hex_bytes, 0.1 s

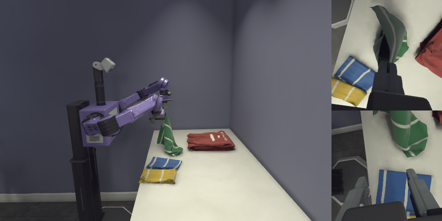R -65 385 1372, 1 82 57, 100 0 -3, 59. L -14 351 1638, 4 100 -9, 97 -1 25, 2. Base. Camera 1456, -1 21 98, 100 3 0

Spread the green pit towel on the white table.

8008008008008008006048AE8008847F87DD7A4FBC800800800
